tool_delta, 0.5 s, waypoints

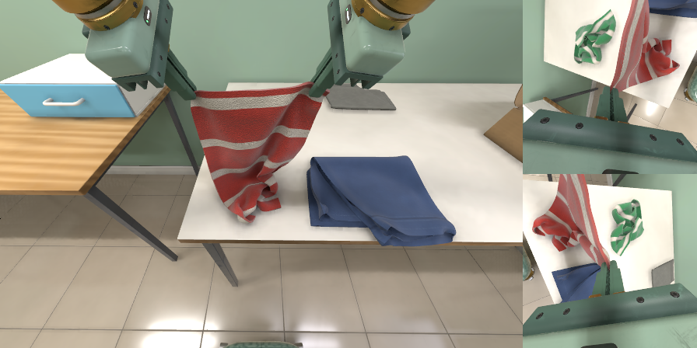R 91 119 295, -19 84 50, -1 -51 86, 3. L -120 121 287, 16 85 49, 0 50 -87, 3. Base. Head 0 49. Camera 385, 0 75 66, 100 0 0

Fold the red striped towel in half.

R511547439490500498498 L509454441510504501497 B500500500 E500500
